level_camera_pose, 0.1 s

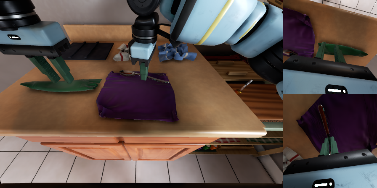R 11 214 279, 0 100 0, -27 0 -96, 7. L -216 162 202, -3 100 1, -100 -3 4, 29. Base. Head 0 49. Camera 1158, 0 75 66, 100 0 0
R503553320500600500473500404007 L446541300497600501400497504029 B500500500 E500500

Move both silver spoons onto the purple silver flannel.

R499555320500600500485500401005 E501500
